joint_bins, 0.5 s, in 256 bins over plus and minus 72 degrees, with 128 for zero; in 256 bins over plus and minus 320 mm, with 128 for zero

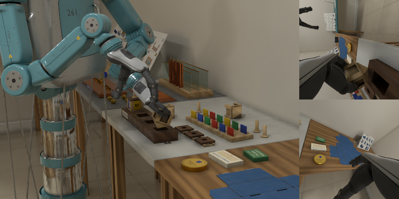R joints 9 8 -10 125 1 -93 12, 428 -201 242, 0 0 -100, 100 0 0, 96, tips 15 -12 123, 21 106 124, 4 106 125. L joints 24 35 -85 112 -32 -71 31, 353 132 106, 53 46 -71, -65 76 1, 33, tips 16 -20 124, 21 -68 125, 4 -69 125. Torso joints 438. Base. Camera 1069 -1372 553, -44 87 -23, 89 45 -3

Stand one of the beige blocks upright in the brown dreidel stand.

128 128 128 128 128 128 128 255 128 128 128 128 128 128 128 128 128 115 113 122 96 86 108 134 49 128 128 128 128 128 128 128 128 128 128 128 128 128
